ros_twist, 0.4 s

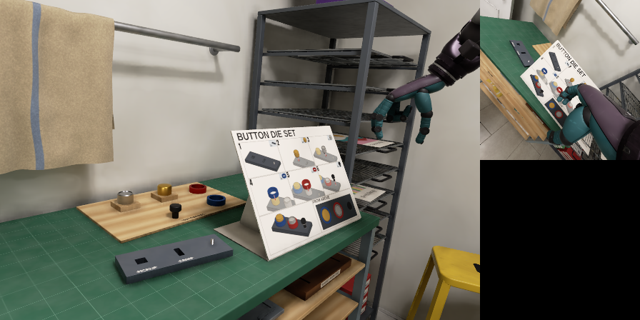R 266 -501 289, 0 0 -100, 100 0 0, 64, tips 15 7 124, 24 86 125, 6 88 125, -10 40 67, -22 39 60. Base. Camera 260 290 369, 43 -88 -22, -89 -45 7

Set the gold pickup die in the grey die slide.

twist: {linear: {x: 0.213, y: 0.052, z: 0.032}, angular: {x: 0.00, y: 0.00, z: 0.00}}
gripper: {position: 0.061}
thumb: {thumb_x: 0.000, thumb_y: -0.001, thumb_z: 0.000}
index: {index_x: 0.000, index_y: -0.003, index_z: 0.000}
middle: {middle_x: 0.000, middle_y: -0.006, middle_z: -0.001}
ring: {ring_x: 0.000, ring_y: 0.000, ring_z: -0.001}
little: {little_x: 0.000, little_y: 0.000, little_z: 0.000}
cmd_vel: {linear: {x: 0.000, y: 0.000}, angular: {z: 0.000}}
